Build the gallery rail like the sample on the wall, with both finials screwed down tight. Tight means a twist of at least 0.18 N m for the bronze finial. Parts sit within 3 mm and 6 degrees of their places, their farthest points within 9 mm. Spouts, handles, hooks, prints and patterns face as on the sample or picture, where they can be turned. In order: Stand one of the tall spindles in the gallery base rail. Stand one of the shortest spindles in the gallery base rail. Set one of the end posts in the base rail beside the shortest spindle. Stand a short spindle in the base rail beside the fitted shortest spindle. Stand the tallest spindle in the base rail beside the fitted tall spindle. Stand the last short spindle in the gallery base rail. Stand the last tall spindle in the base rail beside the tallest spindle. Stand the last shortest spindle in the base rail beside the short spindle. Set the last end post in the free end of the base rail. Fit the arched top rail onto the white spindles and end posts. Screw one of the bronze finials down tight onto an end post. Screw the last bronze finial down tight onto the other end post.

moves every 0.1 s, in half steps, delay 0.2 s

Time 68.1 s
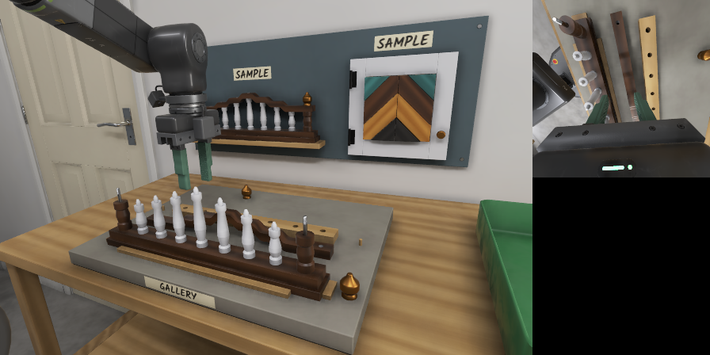C517 R469547393500600500551501586046e428445321

R528546497
R508534500
R500518500
hold
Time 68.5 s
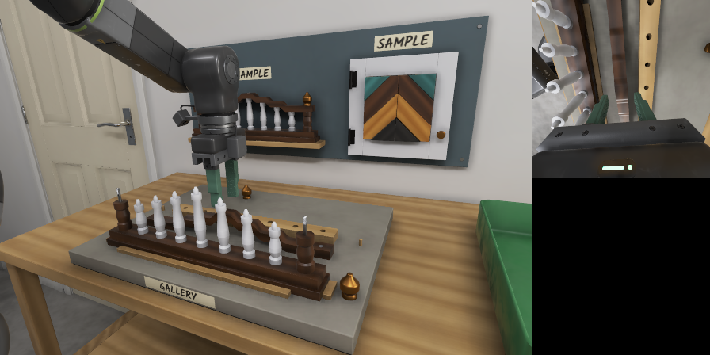C517 R479557393500600500542500591046e434447330

hold
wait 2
R498498499
R496498499
hold
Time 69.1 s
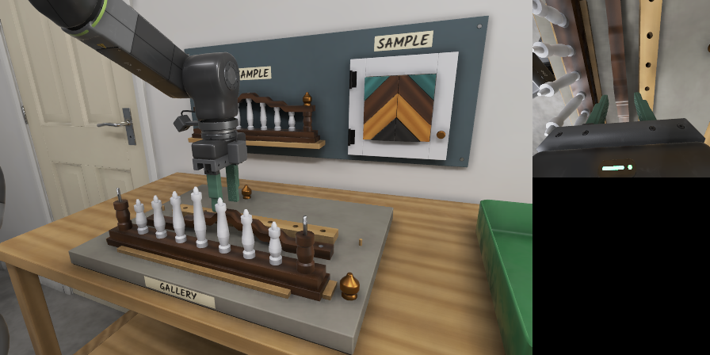C517 R479558393500600500542500591046e434448331

hold
hold
R501514498
R501528498
R499532498
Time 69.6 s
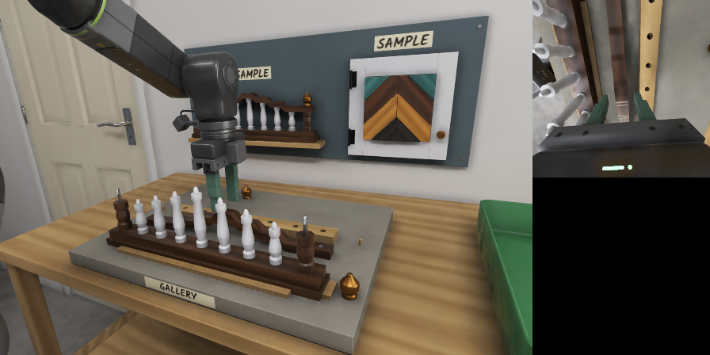C517 R479558393500600500542500591046e434448331

R499528498
R498518499
hold
hold
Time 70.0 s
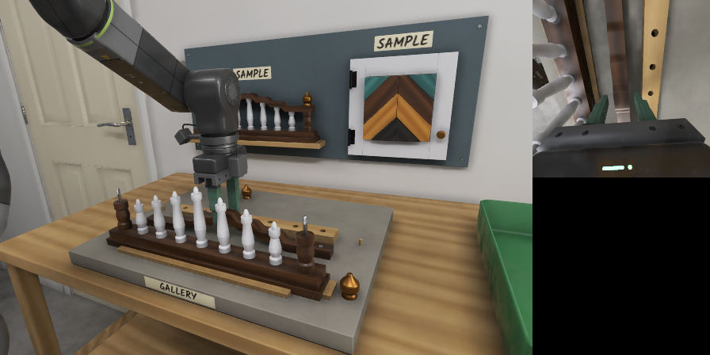C517 R479565393500600500542500591046e436449334

R499498498500500500460
R499498498500500500460
R501498498500500500460
R500498500500500500466
hold
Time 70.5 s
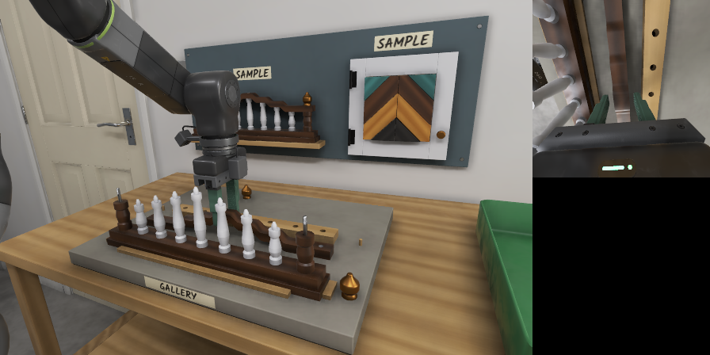C517 R479565393500600500542500591034e436449335

hold
R499496498
R499484498
R497470497
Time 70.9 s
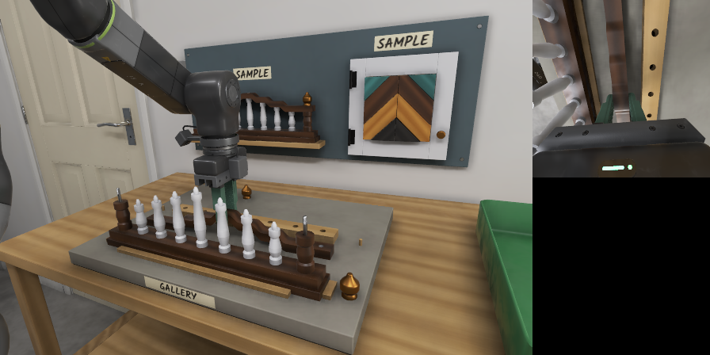C517 R479565393500600500542500591026e436449335

R495452488
R492436477
R488424468
R486418461500502500500
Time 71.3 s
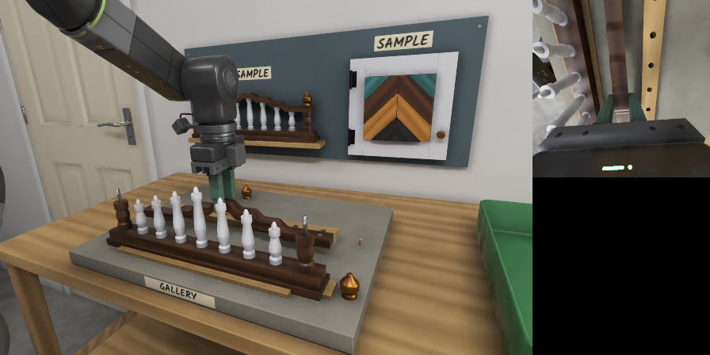C517 R479557392500600500542500591026e434448331

R483416458500504500500
R481418455
R477440448499502502500
R475466441
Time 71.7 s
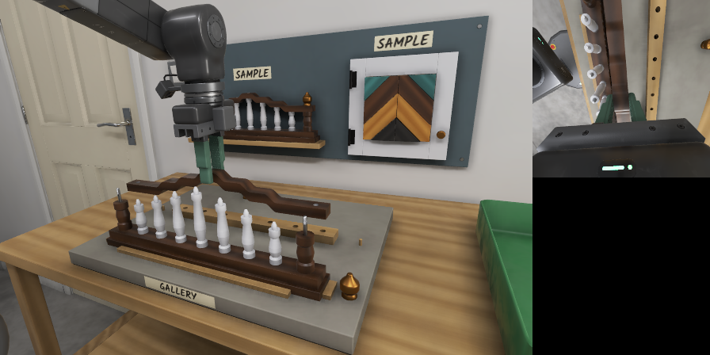C517 R475540383500600500544500590026e428444316

R479494455
R487510473
R494512492
R498504499
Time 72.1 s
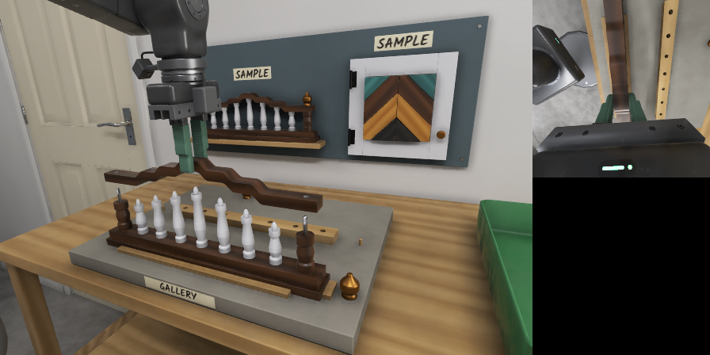C517 R471534373500600500545500590026e422443302

hold
hold
R500504500501502498500
R500508500499502498500
R499510502
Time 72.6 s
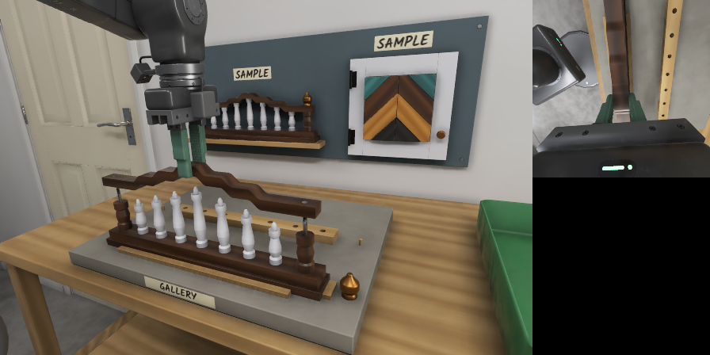C517 R471535373500600500545500590026e422443302

R499512502
R498516499
R499518498
R500520500
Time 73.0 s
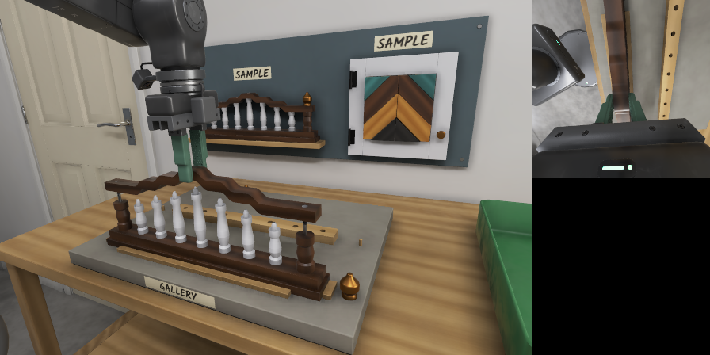C517 R471538373501600499545501589026e422443303

R500520500
R498520499
R500522500
hold
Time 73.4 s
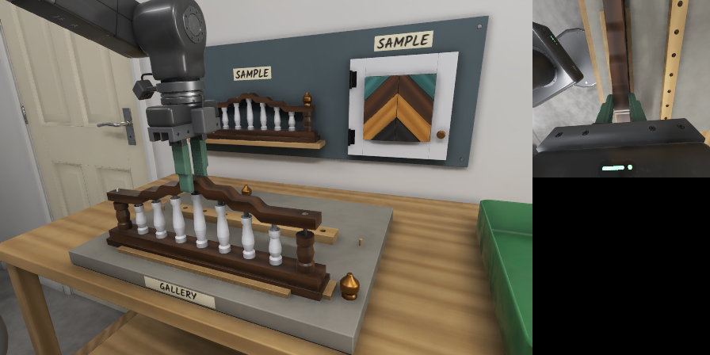C517 R471542373502600499545500589026e423443305

hold
R500510500
R500500500
R498498499500500500500
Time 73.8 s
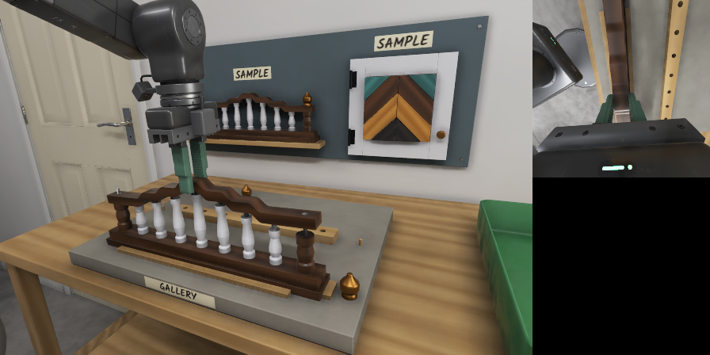C517 R470542373502600500545500589026e423443305

R498496499
hold
hold
hold
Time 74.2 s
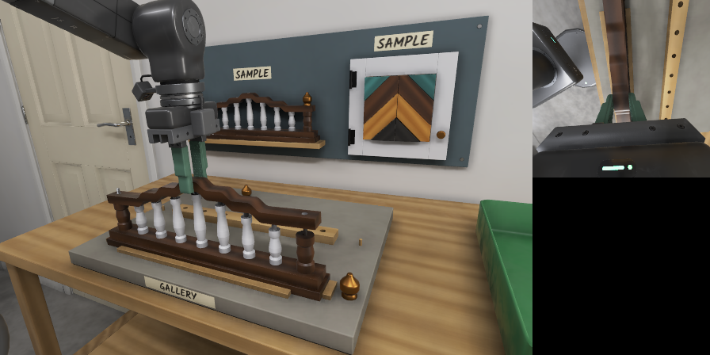C517 R470542373502600499545500589026e423443304

R500494500502498501500
R500492500501498502500
R500492500
hold
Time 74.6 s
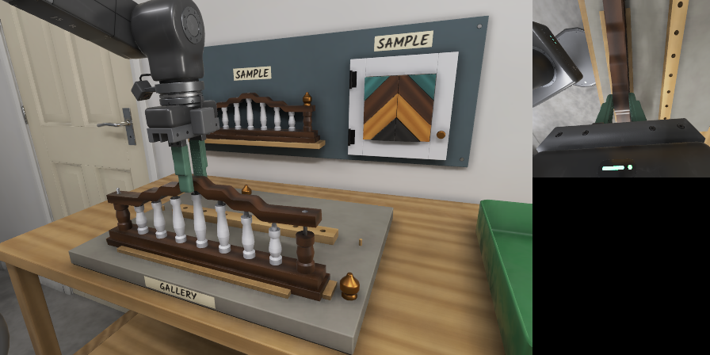C517 R470541373502600500545499590026e423443304

hold
hold
R498502499503500503500
R498506499503500505500
hold
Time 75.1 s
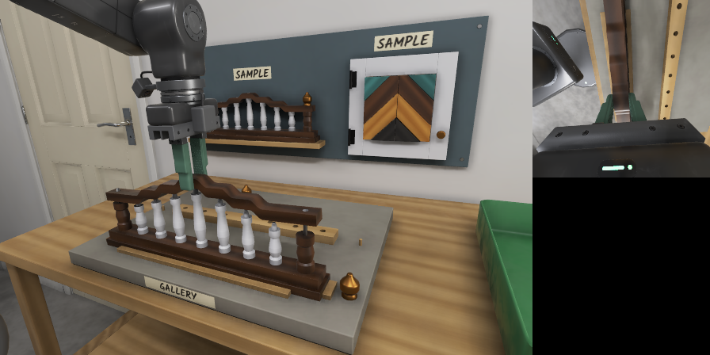C517 R471541373501600500544500590026e423443304

R500502500501500502500
hold
hold
R498502499501502502500
hold
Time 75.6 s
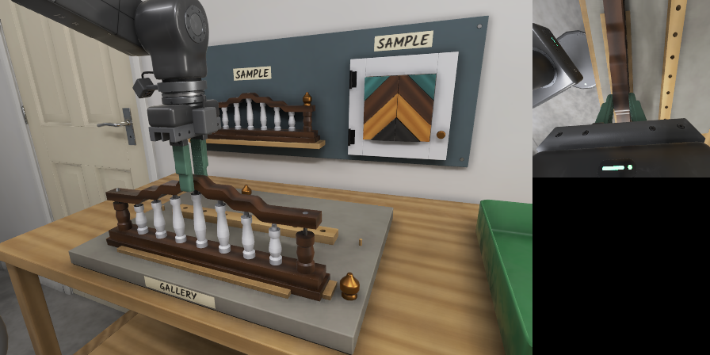C517 R471541373500600501545499590026e423443304

hold
R499502498
R499502498499504502500
hold
R499498498
R499498498500504500500
hold
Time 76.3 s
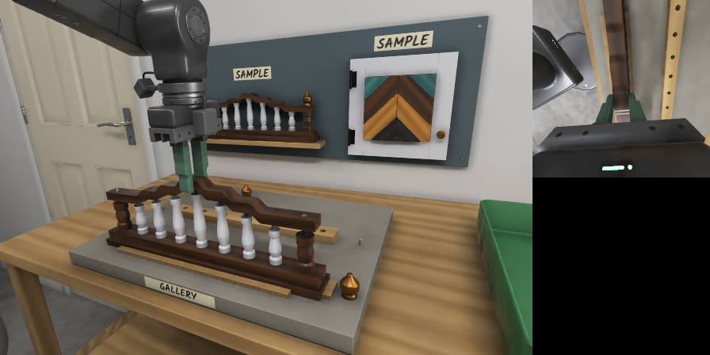C517 R470541373499600501545500589026e423443304

hold
R500504500501500502500
R500510500
R500512500501500502500
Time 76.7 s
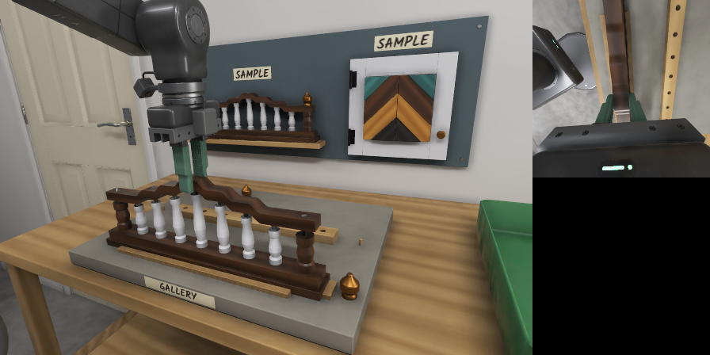C517 R470541373498600501546499589026e423443304

R500512500
hold
R498504499
hold
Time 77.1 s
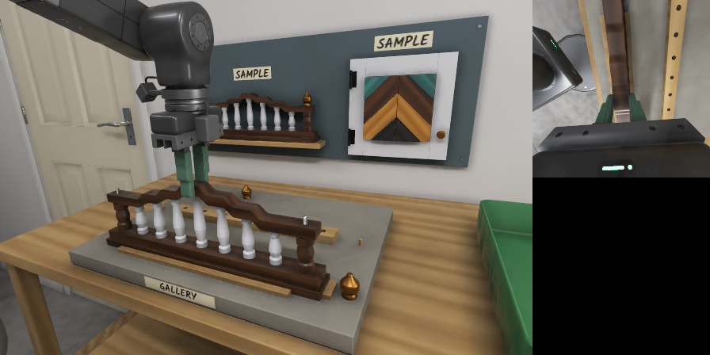C517 R471544373497600502545499589026e423443305

hold
R500502500500500500516
hold
hold
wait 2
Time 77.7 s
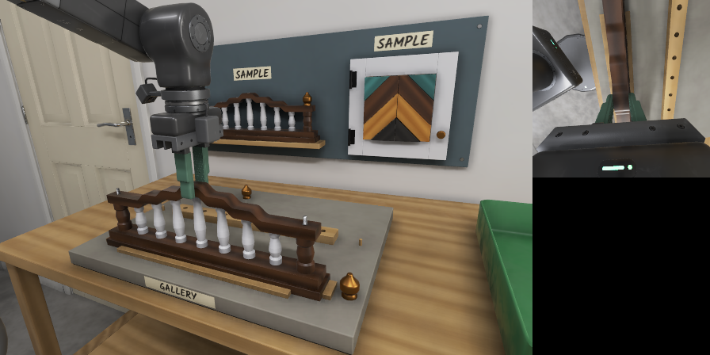C517 R471544373497600502545499589026e423443305

hold
R498496499
R498482499
R501468498500498500500
R512472493500490500500
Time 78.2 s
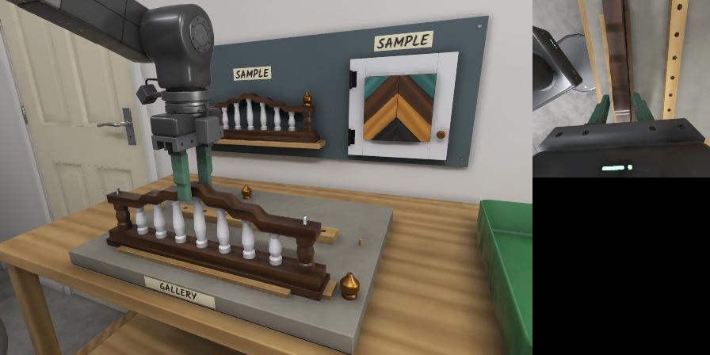C517 R471544373497600502545499589042e423443305

R524482488500482500500
R529494485500472500500
R529500485501466498500
R529502485501464498500
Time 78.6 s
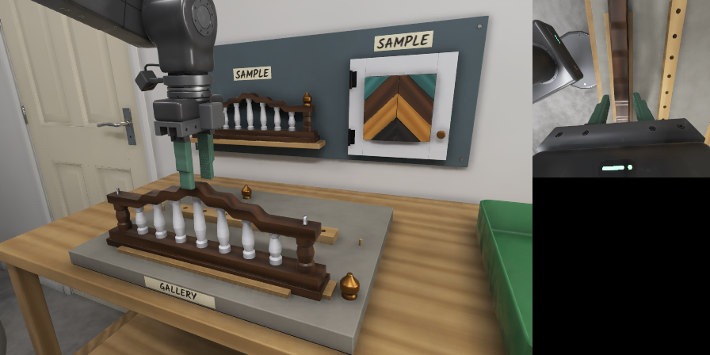C517 R473539371497600502539499592042e423443304

R529502485500462500500
R529504485500462500500
R531504486501462498504
R529502485501462498500
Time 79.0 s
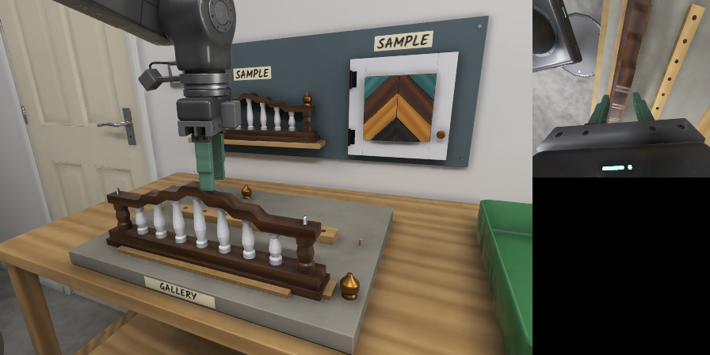C517 R480539368496600502513499599042e424443305

R529500485501462498500
R530502483501464498500
R530502483500464500500
R529502485500462500500
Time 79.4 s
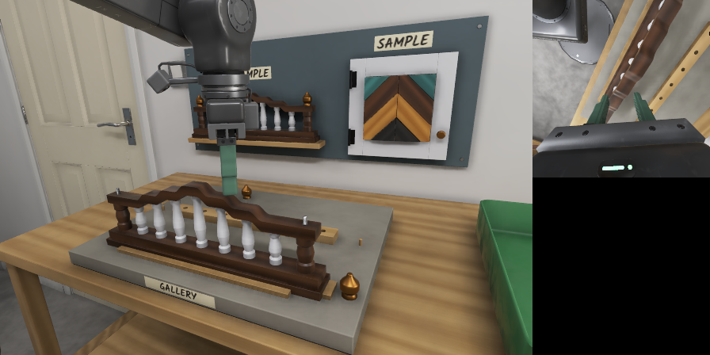C517 R486540365497600501484498599046e426443307

R529502485501462498500
R529502485501462498500
R529502485501462498500
R524502488501468498500
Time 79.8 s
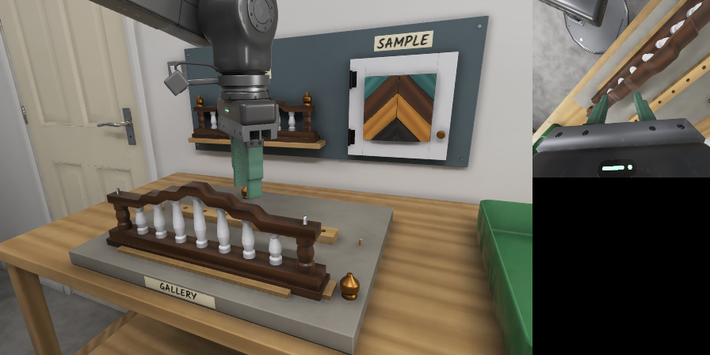C517 R493540362497600501457498590046e428443309

R512500493498482499500
hold
hold
R498500499
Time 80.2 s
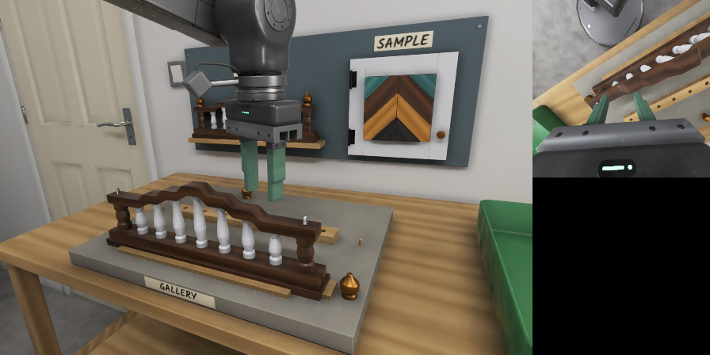C517 R498541359497600500438498578046e431444311

hold
R497500503
R495504519
R492510542
R488516571501504498500
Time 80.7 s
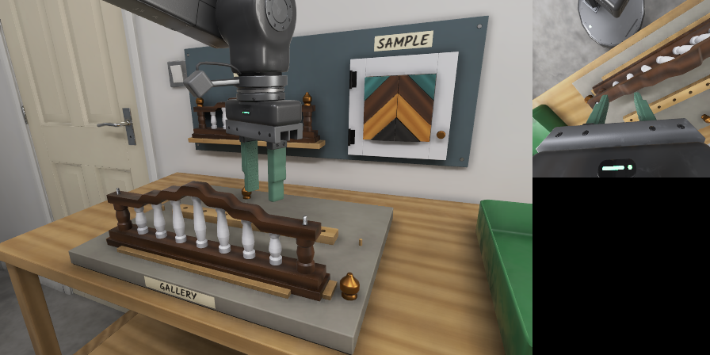C517 R498541360497600499438499578046e431444311

R484522593501508498500
R484526601500510500500
R483524603502510499500
R483524605502510499500
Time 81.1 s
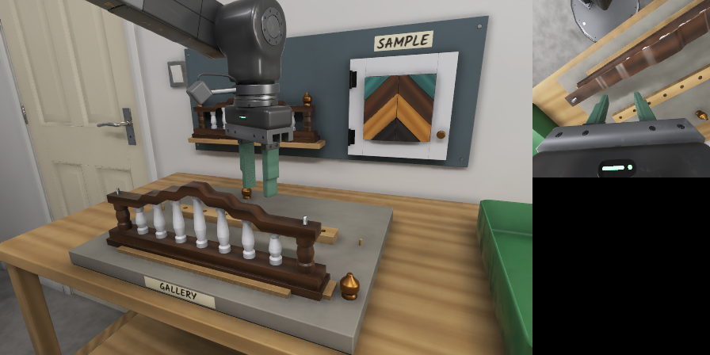C517 R496544374498600499440499580046e435445319

R481524603501510498500
R483524603501510498500
R483524603502510499500
R483524603502510501500
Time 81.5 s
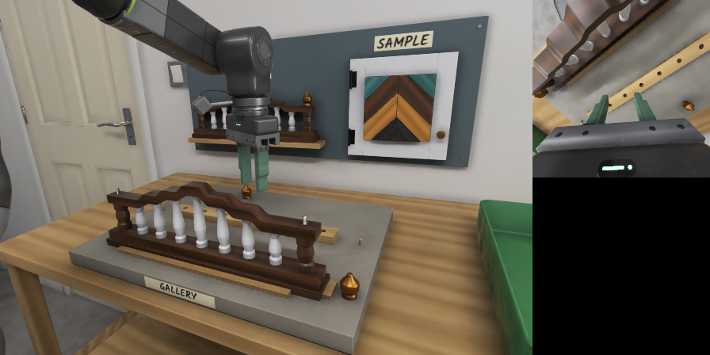C517 R493550396499600499446500584046e440449334

R483524603502510501500
R481524603502510499500
R482522601502510499500
R484522600501510498500
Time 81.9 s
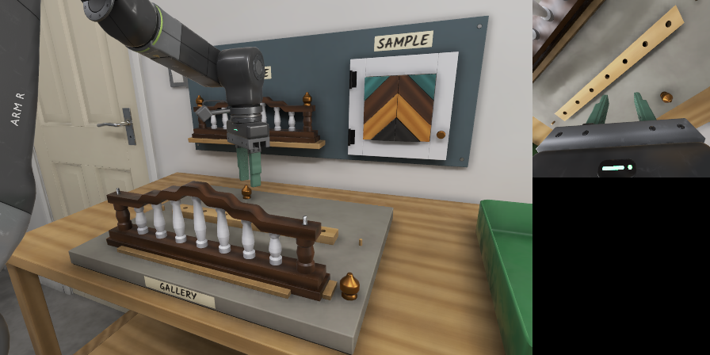C517 R489555419499600500453500588046e443457351

R486522594501508498500
R487522569
R491518541502502501500
R497508518
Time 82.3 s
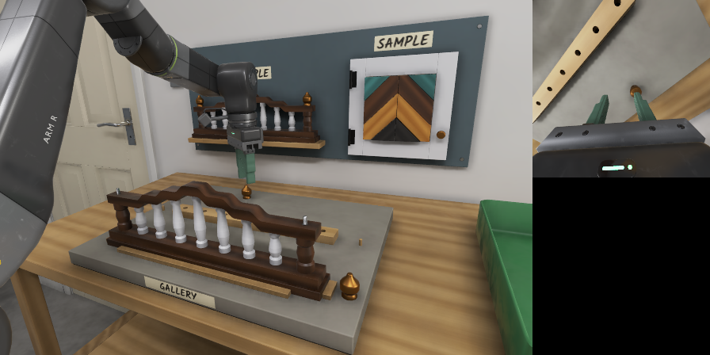C517 R486561442501600499459501591046e443467367

R499502504
hold
hold
hold
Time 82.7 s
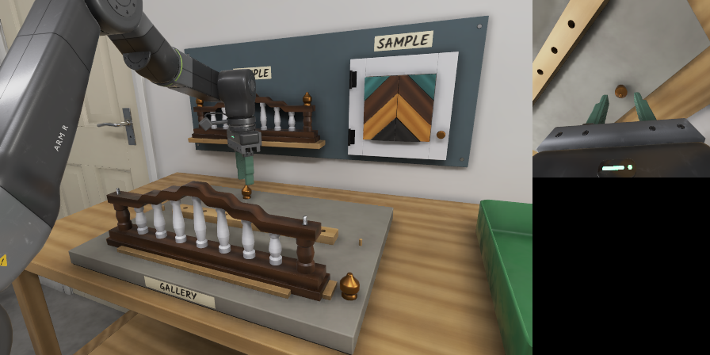C517 R485564447500600500460500592046e444471371

R499516498
R499534498
R499542498
R499538498
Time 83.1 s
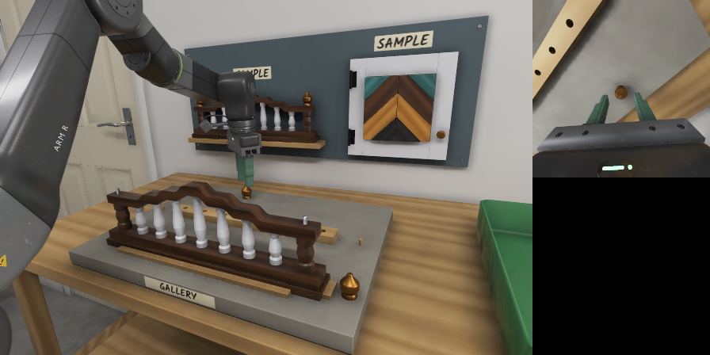C517 R485566447500600500460500592046e444471372

R499522498
hold
hold
R499498498500500500460
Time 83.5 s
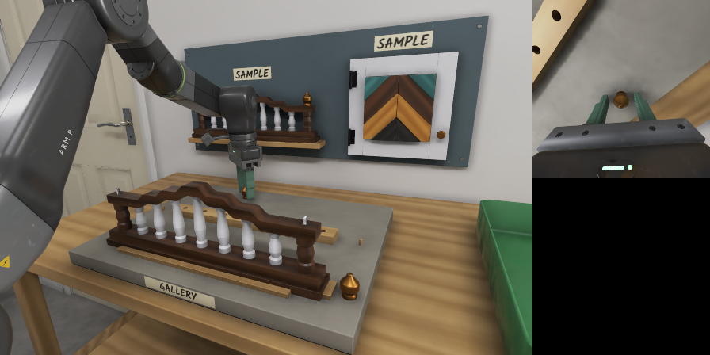C517 R485573447500600500460500592046e445473374

R501498498500500500460
R501498498500500500460
hold
hold
R498498499500500500474
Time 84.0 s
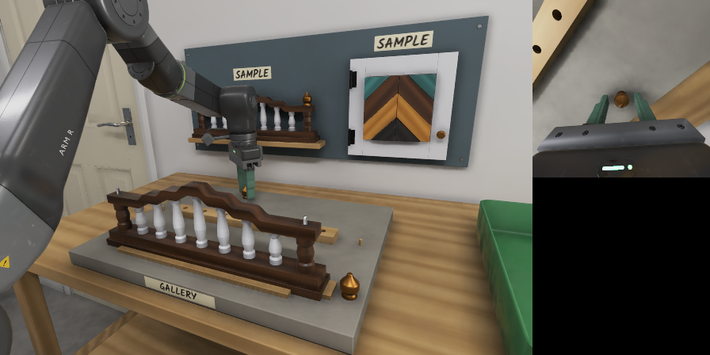C517 R485573447500600500460500592035e445473374

R497496497
R490484491
R482470482
R462462466501492498500
R445462451500484500500
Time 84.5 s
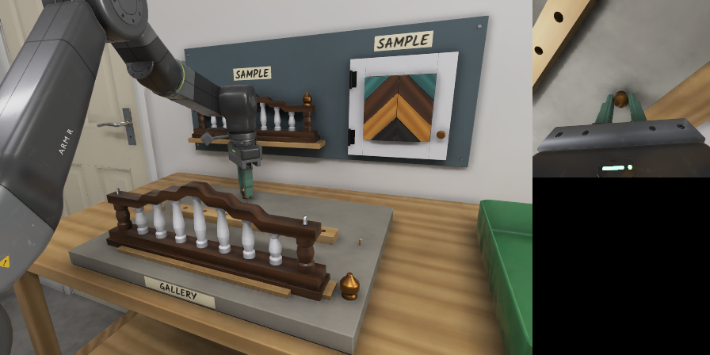C517 R484572447500600500460500592026e444472373

R437460443500476500500
R437462443500468500500
R437462445500464500500
R437462445500464500500
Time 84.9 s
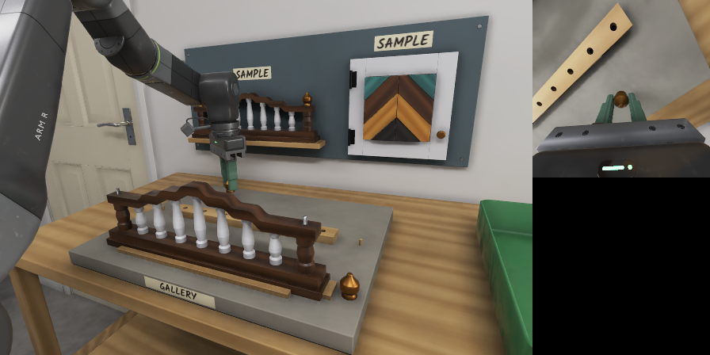C517 R474564438501600501450500587026e438463363

R439462445498464501500
R439462443498464501500
R439464445500464500500
R437462443500464500500
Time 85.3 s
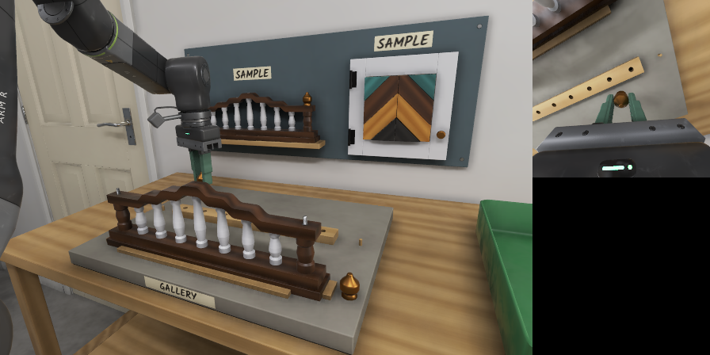C517 R461556426501600500429500570026e430454349

R439462443499464502500
R439464445499464502500
R439464445500464500500
R439464443500466500500
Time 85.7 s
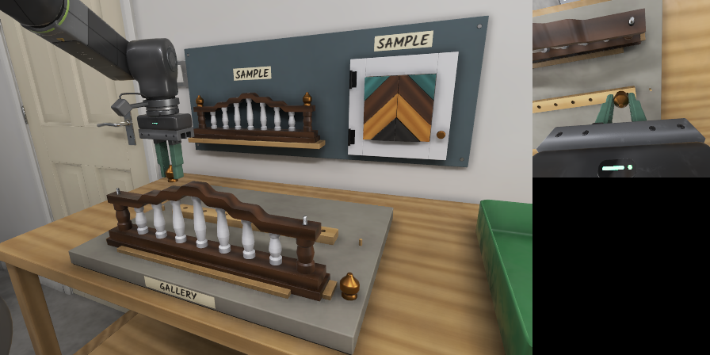C517 R447548414500600501412500548026e424448334

R441474436500472500500
R448488433499478502500
R465506449499488502500
R481516470
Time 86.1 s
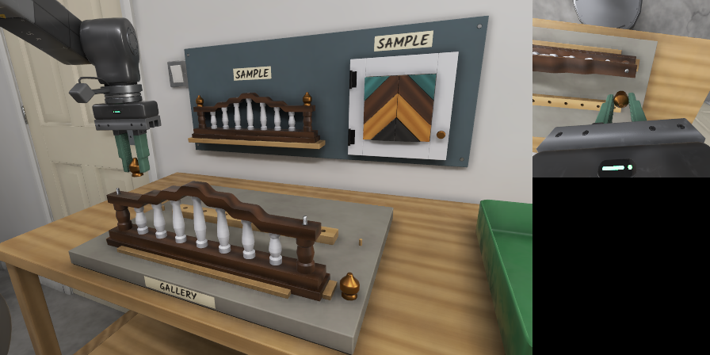C517 R434541401501600501403500525026e421444317

R493514488498500499500
hold
hold
hold
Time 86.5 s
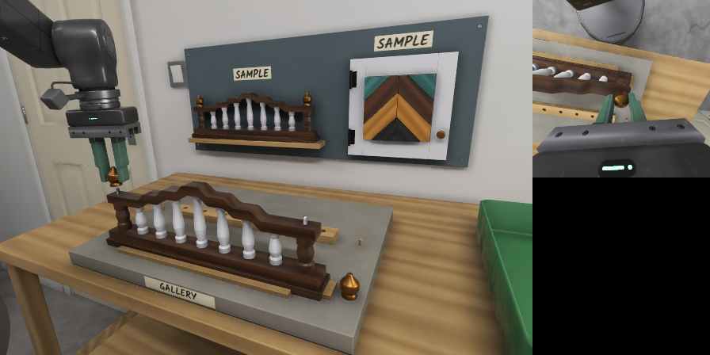C517 R429543393500600501402500519026e421443311

hold
hold
R502500499
hold
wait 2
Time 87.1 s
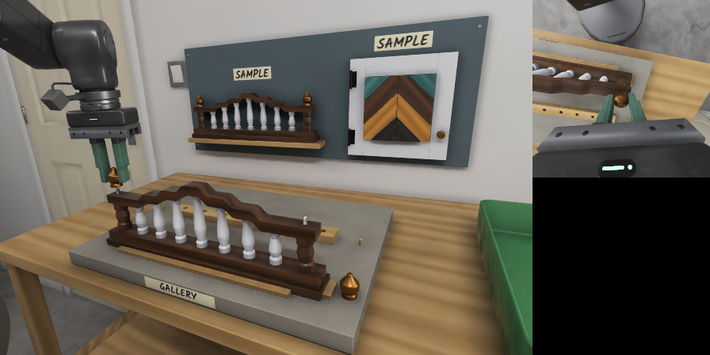C517 R429543393500600500402500519026e421443311

R498502499
R498504499
R500508500
R501508498
R501506498
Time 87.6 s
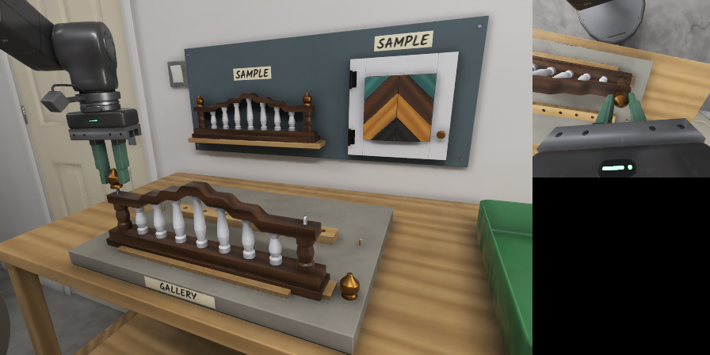C517 R429544394500600500402500519026e421443311

hold
hold
hold
R501506498
R501510498500506500500
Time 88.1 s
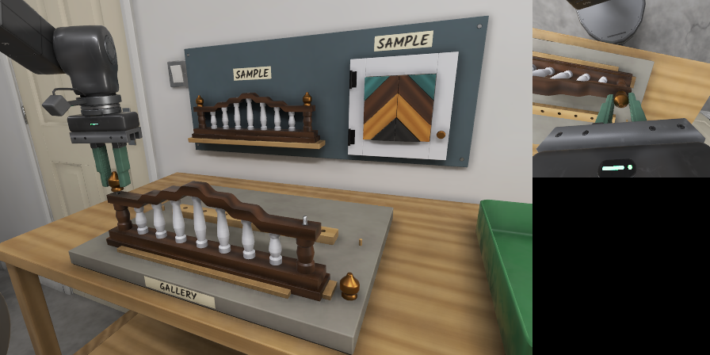C517 R429545394500600501402500519026e421443312

R501508498500544500500
R501504498500586500500
R501504498500608500500
R501504498500612500500
